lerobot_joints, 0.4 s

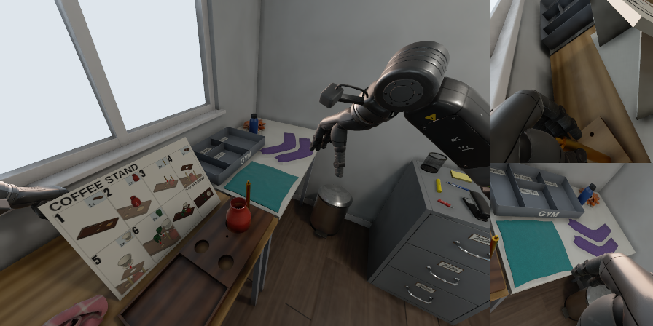R joints 97 57 -55 111 -105 101 -133, 473 -266 1115, 0 0 -100, 100 0 0, 96, tips 15 -12 123, 21 106 124, 4 106 125, -13 107 122, -28 104 102. L joints 74 69 -62 77 97 -62 -28, 552 447 913, 1 0 -100, -87 50 -1, 11, tips 17 -36 125, 22 -62 126, 3 -62 126, -12 -73 122, -28 -75 109. Torso joints 242. Base. Camera 127 -12 1349, 82 -13 -55, -14 -99 1
{"right_j1.pos": 97.3, "right_j2.pos": 56.7, "right_j3.pos": -54.8, "right_j4.pos": 111.3, "right_j5.pos": -105.1, "right_j6.pos": 101.2, "right_j7.pos": -132.6, "right_grip.pos": 100, "right_thumb_x.pos": 14.9, "right_thumb_y.pos": -12.0, "right_thumb_z.pos": 123.1, "right_index_x.pos": 21.1, "right_index_y.pos": 105.6, "right_index_z.pos": 124.2, "right_middle_x.pos": 3.9, "right_middle_y.pos": 106.3, "right_middle_z.pos": 125.3, "right_ring_x.pos": -12.5, "right_ring_y.pos": 106.7, "right_ring_z.pos": 121.6, "right_little_x.pos": -28.1, "right_little_y.pos": 104.4, "right_little_z.pos": 102.2, "left_j1.pos": 74.1, "left_j2.pos": 68.7, "left_j3.pos": -62.2, "left_j4.pos": 76.6, "left_j5.pos": 97.3, "left_j6.pos": -62.4, "left_j7.pos": -27.7, "left_grip.pos": 11, "left_thumb_x.pos": 16.6, "left_thumb_y.pos": -36.2, "left_thumb_z.pos": 125.2, "left_index_x.pos": 21.5, "left_index_y.pos": -62.3, "left_index_z.pos": 126.3, "left_middle_x.pos": 3.5, "left_middle_y.pos": -61.6, "left_middle_z.pos": 126.2, "left_ring_x.pos": -12.3, "left_ring_y.pos": -73.2, "left_ring_z.pos": 121.8, "left_little_x.pos": -27.7, "left_little_y.pos": -75.2, "left_little_z.pos": 109.5, "t1.pos": 241.8, "forward.pos": 0.0, "left.pos": 0.0, "turn_left.pos": 0.0}

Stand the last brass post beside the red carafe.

{"right_j1.pos": 97.3, "right_j2.pos": 56.7, "right_j3.pos": -54.8, "right_j4.pos": 111.2, "right_j5.pos": -105.2, "right_j6.pos": 101.2, "right_j7.pos": -132.6, "right_grip.pos": 100, "right_thumb_x.pos": 14.9, "right_thumb_y.pos": -12.0, "right_thumb_z.pos": 123.1, "right_index_x.pos": 21.1, "right_index_y.pos": 105.6, "right_index_z.pos": 124.3, "right_middle_x.pos": 3.9, "right_middle_y.pos": 106.3, "right_middle_z.pos": 125.3, "right_ring_x.pos": -12.6, "right_ring_y.pos": 106.7, "right_ring_z.pos": 121.6, "right_little_x.pos": -28.2, "right_little_y.pos": 104.3, "right_little_z.pos": 102.2, "left_j1.pos": 74.1, "left_j2.pos": 68.6, "left_j3.pos": -62.2, "left_j4.pos": 76.5, "left_j5.pos": 97.3, "left_j6.pos": -62.4, "left_j7.pos": -27.7, "left_grip.pos": 0, "left_thumb_x.pos": 13.8, "left_thumb_y.pos": -37.9, "left_thumb_z.pos": 124.4, "left_index_x.pos": 20.6, "left_index_y.pos": -58.6, "left_index_z.pos": 125.4, "left_middle_x.pos": 4.6, "left_middle_y.pos": -51.6, "left_middle_z.pos": 122.7, "left_ring_x.pos": -12.3, "left_ring_y.pos": -73.1, "left_ring_z.pos": 121.8, "left_little_x.pos": -27.6, "left_little_y.pos": -75.6, "left_little_z.pos": 109.5, "t1.pos": 241.8, "forward.pos": -0.1, "left.pos": 0.0, "turn_left.pos": 0.0}
